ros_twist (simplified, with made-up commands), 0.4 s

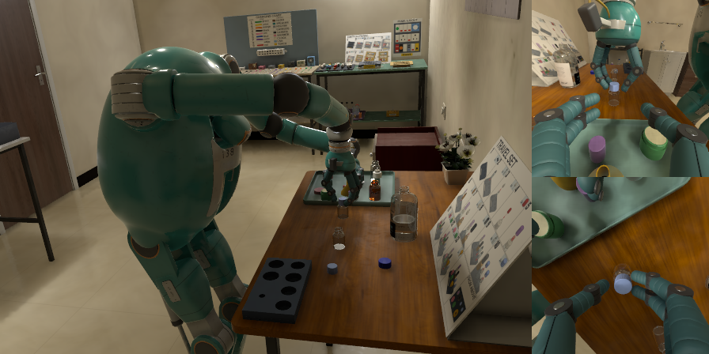R 406 136 59, 0 0 -100, 93 -36 0, 29, tips 0 -24 145, 12 23 146, -12 23 146. L 390 247 70, 4 -99 -16, -100 -4 0, 56, tips 0 37 146, 12 -36 146, -12 -36 146. Base. Camera 627 -1092 587, -32 88 -34, 95 31 -8

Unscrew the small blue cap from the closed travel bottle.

right_twist: {linear: {x: 0.000, y: 0.000, z: 0.000}, angular: {x: 0.00, y: 0.00, z: -0.02}}
right_gripper: {position: 0.018}
right_thumb: {thumb_x: 0.000, thumb_y: 0.017, thumb_z: 0.000}
right_index: {index_x: 0.000, index_y: -0.015, index_z: 0.000}
right_middle: {middle_x: 0.000, middle_y: -0.015, middle_z: 0.000}
left_twist: {linear: {x: 0.000, y: 0.000, z: 0.000}, angular: {x: 0.00, y: 0.00, z: 0.00}}
left_gripper: {position: 0.056}
left_thumb: {thumb_x: 0.000, thumb_y: 0.000, thumb_z: 0.000}
left_index: {index_x: 0.000, index_y: 0.000, index_z: 0.000}
left_middle: {middle_x: 0.000, middle_y: 0.000, middle_z: 0.000}
cmd_vel: {linear: {x: 0.000, y: 0.000}, angular: {z: 0.000}}
